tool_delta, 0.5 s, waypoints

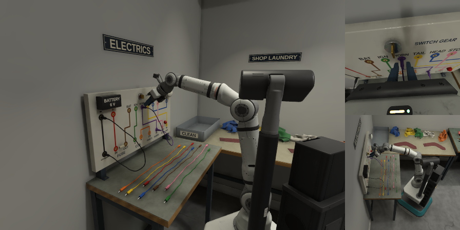R -144 168 1003, -67 63 39, 51 0 86, 21. Base. Camera 492, 0 23 97, 100 0 0

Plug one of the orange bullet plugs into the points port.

R453557414476500520500 B500500500
